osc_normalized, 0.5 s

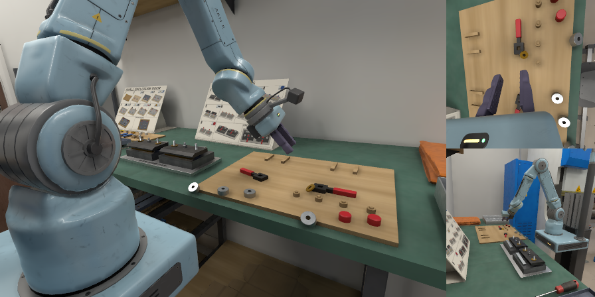R 438 -171 116, 22 -58 -79, -97 -16 -15, 31. Base. Camera -61 -343 267, 79 55 -28, 56 -83 -6

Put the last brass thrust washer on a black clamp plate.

[-0.022, -0.210, -0.366, -0.087, 0.046, 0.189, 0.14, 0.000, 0.000, 0.000]
